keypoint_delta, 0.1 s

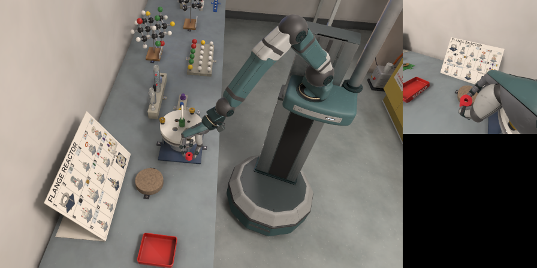R 4 977 762, -9 85 -51, -99 -4 11, 13, tips 15 26 124, 15 64 125, 7 45 63. Base. Camera 1173, 4 74 67, 100 -5 0

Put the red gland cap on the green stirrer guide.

R496472549477500503503501503t501511498i502489497m500500501 B500500500
